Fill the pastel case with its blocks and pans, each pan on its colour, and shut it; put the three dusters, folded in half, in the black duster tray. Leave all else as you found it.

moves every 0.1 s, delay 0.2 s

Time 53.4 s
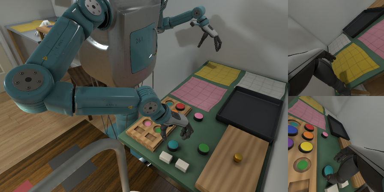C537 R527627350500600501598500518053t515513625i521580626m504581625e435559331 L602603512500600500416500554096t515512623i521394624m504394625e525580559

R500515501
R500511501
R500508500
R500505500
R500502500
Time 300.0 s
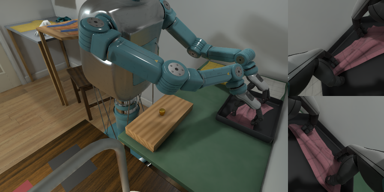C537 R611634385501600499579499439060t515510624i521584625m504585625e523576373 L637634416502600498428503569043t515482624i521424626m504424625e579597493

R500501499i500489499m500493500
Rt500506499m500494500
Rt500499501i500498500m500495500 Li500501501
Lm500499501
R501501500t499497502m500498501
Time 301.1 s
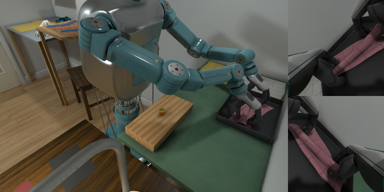C537 R611634385501600499579498439030t515526624i521570625m504572625e523576373 L637634416502600498428503569043t515482624i521424626m504424625e579597493

R499501499t500498501 L499501500
R498499499t500497500i500501500 L499499499
R498497498t500495500i500502500m500501500e500494495 L499498498
R499495498t500495500i500502500e501491495 L500496498m500499500
R500495498e501493496 L501495498
R500497498 L502497498m500501499
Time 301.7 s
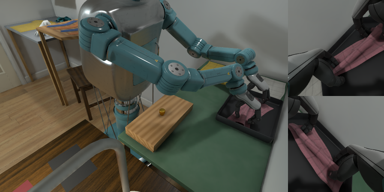C537 R610633384501600499579499439036t515522624i521572625m504573625e523574371 L636633415502600499428502569044t515482624i521424626m504423626e579596493

R500498498 L503498498
R500498498
L502499499
hold
hold
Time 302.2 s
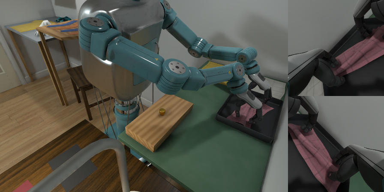C537 R610632383501600499579499439038t515521624i521573625m504573625e523573370 L637632414502600499428502569043t515482624i521425626m504424625e580595492

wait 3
L500500500t500495500i500506500m500505500
L500499500
Lt500495500i500506500
Lt500496500i500506500m500504500
Lt500496500i500506500m500504500
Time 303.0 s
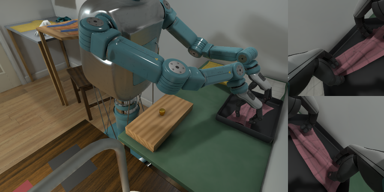C537 R610632383501600499579499439038t515521624i521573625m504573625e523573370 L638632414502600499428502569034t515478624i521430626m504429625e580595491

Lt500496500i500506500m500504500
Lt500496500i500506500m500504500
Lt500495500i500506500m500504500
Lt500495500i500506500m500504500
Lt500495500i500506500m500504500
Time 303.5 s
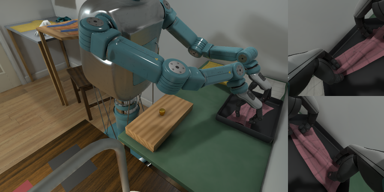C537 R610632383501600499579499439038t515521624i521573625m504573625e523573370 L638632414502600499428502569021t516472625i521439626m504435625e580595491

Lt500495500i500506500m500504501
Lt500495500i500507499m500504500
Lt499495500i500507499m500505500
Lt499495500i500506499m500506500
Lt500495500i500505499m500505500
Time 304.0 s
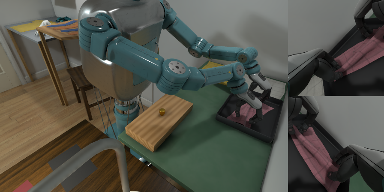C537 R610632383501600499579499439038t515521624i521573625m504573625e523573370 L638632414502600499428502569006t516465625i521449625m504441625e580595491

Lt500494500m500505500
Lt500493500m500506500
Lt500496499i500502499m500506500
Lm500506499
Lt501489497i499505498m500503498
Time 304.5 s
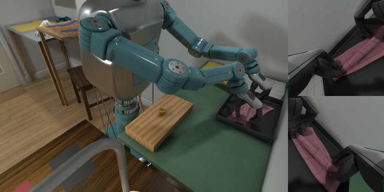C537 R610632383501600499579499439038t515521624i521573625m504573625e523573370 L638632414502600499428502569000t515463626i522450626m504448626e580595491

Lt502480494i499509497m500504497
Lt503473490i498513494m501506496
Lt503472490i498515494
hold
Lt503474490
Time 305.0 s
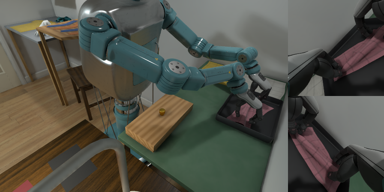C537 R610632383501600499579499439038t515521624i521573625m504573625e523573370 L638632414502600499428502569000t514463626i521449626m504449626e580595491

hold
hold
L501500499500501499500
L501499499499501498500
L501497498497502497500
L501496498496503495500
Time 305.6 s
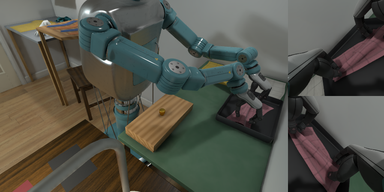C537 R610632383501600499579499439038t515521624i521573625m504573625e523573370 L638632414503600498429504570000t513462626i517449626m505449626e580595492

L502495496495503493500
L503496495495504493500
L504497494495504494500
L505498493496504494500
L505500493496504494500
